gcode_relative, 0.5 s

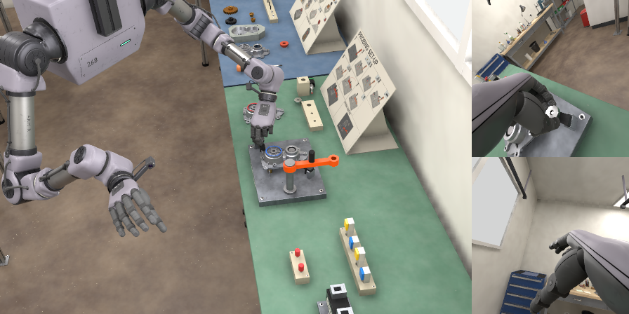R 569 -331 465, 88 -15 -44, 31 -50 80, 96, tips 15 -12 123, 26 105 124, 5 106 125, -16 106 122, -40 102 103. L 293 379 88, 1 -1 -100, -31 95 -1, 21, tips 14 -28 124, 22 -64 126, 5 -64 125, -12 -43 56, -28 -40 51. Base. Camera 1238 -794 1333, -51 56 -66, 78 63 -7

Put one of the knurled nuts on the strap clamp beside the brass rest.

T2 G91 G1 X0.0 Y0.0 Z0.0 A0.0 B0.0 C0.0 S32.3
T2 M100 (thumb) -2.2 26.9 6.2
T2 M100 (index) 1.7 -18.7 3.6
T2 M100 (middle) 0.0 -17.1 4.4
T2 M100 (ring) -0.1 -0.1 1.0
